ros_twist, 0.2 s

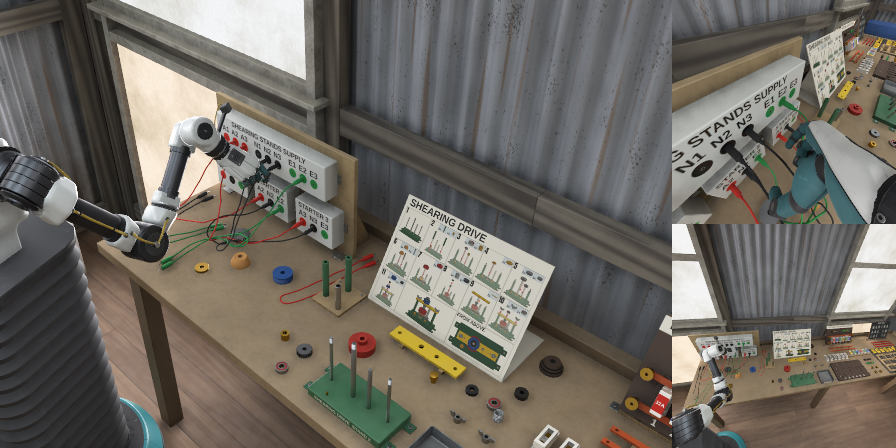R 533 -407 234, 49 14 -86, 3 -99 -14, 39, tips 14 10 117, 15 84 117, 7 43 72, -10 40 62, -22 40 56. Base. Camera -831 -1340 1271, 72 36 -59, 44 -90 0

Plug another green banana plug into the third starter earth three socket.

twist: {linear: {x: -0.062, y: 0.024, z: 0.012}, angular: {x: -0.34, y: -0.05, z: 0.64}}
gripper: {position: 0.041}
thumb: {thumb_x: -0.009, thumb_y: -0.002, thumb_z: 0.005}
index: {index_x: 0.005, index_y: 0.000, index_z: 0.003}
middle: {middle_x: 0.000, middle_y: 0.000, middle_z: 0.000}
ring: {ring_x: 0.000, ring_y: -0.001, ring_z: 0.005}
little: {little_x: -0.001, little_y: 0.001, little_z: 0.005}
cmd_vel: {linear: {x: 0.000, y: 0.000}, angular: {z: 0.00}}
